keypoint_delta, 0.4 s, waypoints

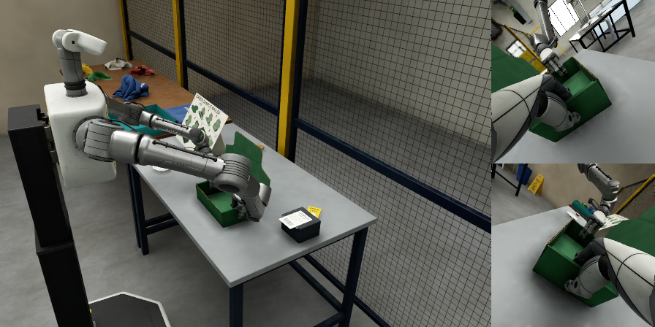R -16 1017 1431, -8 98 19, -50 -21 84, 9, tips 16 34 134, 26 60 135, 7 60 134, -11 48 60. L -145 1016 1652, 12 98 -17, -47 21 86, 4, tips 17 -43 133, 24 -64 134, 7 -63 136, -11 -47 62. Base. Camera 1063, 1 48 88, 100 -2 0

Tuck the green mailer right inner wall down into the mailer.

R503504500490499504499502489t501510497i499495500m500496499r500496510 L500507501499499492495500500t501472486i500508497m499514493r500501499 B500501500
